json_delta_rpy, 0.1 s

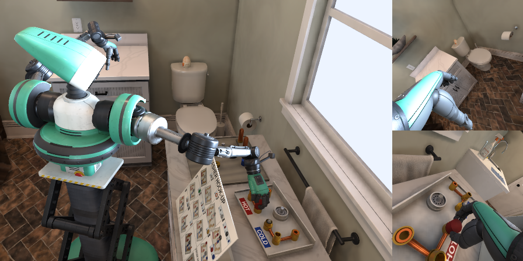R 97 -737 869, -1 0 -100, -82 -58 0, 26, tips 16 27 124, 23 69 125, 7 67 124, -10 43 57, -22 42 52. L 489 85 1238, 0 0 -100, -100 0 0, 96, tips 15 12 123, 21 -106 124, 4 -106 125, -13 -107 122, -28 -104 102. Base. Camera -918 -646 1884, 81 16 -56, 22 -97 4

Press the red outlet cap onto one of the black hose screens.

{"right": {"position": {"x": 0.0, "y": 0.3, "z": -3.3}, "grip": 0.11}}
